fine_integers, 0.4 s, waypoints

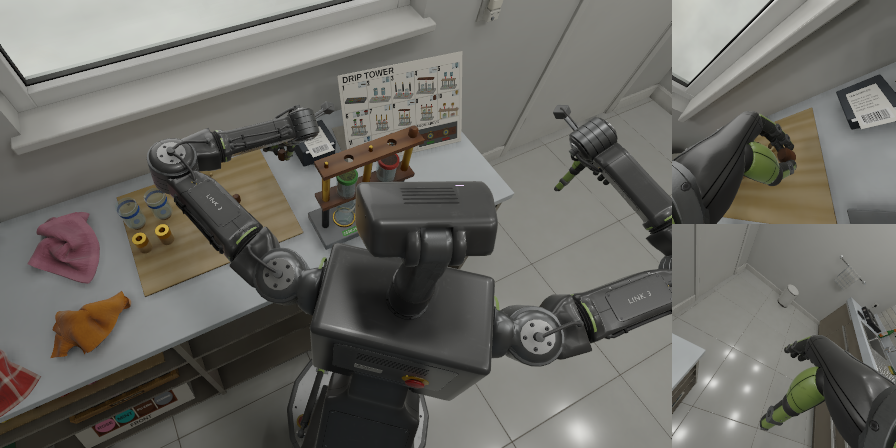R 489 -372 1135, -1 1 -100, 58 -82 -1, 96, tips 15 -12 123, 21 106 124, 4 106 125, -13 107 122, -28 104 102. L 474 369 1030, 0 1 -100, -52 -86 -1, 14, tips 15 -30 124, 24 -58 125, 6 -62 125, -10 -42 56, -22 -42 51. Base. Camera -262 68 1941, 51 10 -85, 23 -97 3
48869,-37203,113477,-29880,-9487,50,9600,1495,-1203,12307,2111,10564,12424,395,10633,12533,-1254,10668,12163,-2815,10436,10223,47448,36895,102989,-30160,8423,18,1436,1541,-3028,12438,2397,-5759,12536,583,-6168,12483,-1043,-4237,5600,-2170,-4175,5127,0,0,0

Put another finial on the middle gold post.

48890,-37255,113437,-29881,-9489,54,9600,1492,-1200,12307,2113,10562,12425,393,10631,12533,-1256,10666,12164,-2816,10434,10224,49043,24149,111931,-27538,14841,-41,10,1647,-4311,12060,2245,-5133,12291,569,-5575,12224,-1060,-4209,5607,-2091,-4098,5124,1,-21,-1
